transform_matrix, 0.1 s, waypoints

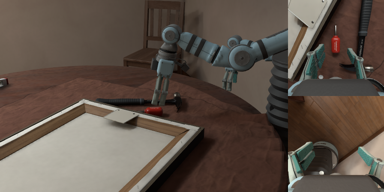R 455 -212 676, 0 0 -100, 0 -100 0, 120. L 538 413 825, 17 11 -98, 55 -84 0, 67. Camera -2 1397 1283, 48 -79 -38, -86 -52 -1
right matrix: 1.000 0.000 0.000 0.455 0.000 -1.000 0.000 -0.212 0.000 0.000 -1.000 0.676; gripper: 0.120
left matrix: 0.820 0.547 0.168 0.538 0.535 -0.837 0.112 0.413 0.202 -0.002 -0.979 0.825; gripper: 0.067

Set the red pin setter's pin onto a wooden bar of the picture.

left matrix: 0.827 0.535 0.170 0.543 0.525 -0.845 0.106 0.417 0.200 0.002 -0.980 0.789; gripper: 0.050
